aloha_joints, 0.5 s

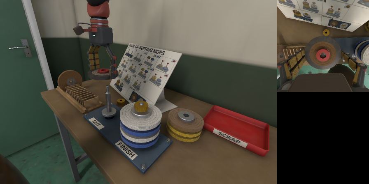R joints 6 8 31 95 0 47 22, 562 -58 168, -1 0 -100, -48 -88 1, 123. Torso joints 254. Base. Camera 87 -328 344, 87 21 -44, 25 -97 4
[0.108, 0.145, 0.534, 1.657, -0.004, 0.812, 0.392, 0.93, 0.254, 0.000, 0.000, 0.000]

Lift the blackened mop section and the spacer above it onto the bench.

[-0.015, 0.390, 0.499, 1.423, 0.006, 0.824, 0.509, 0.86, 0.254, 0.000, 0.000, 0.000]
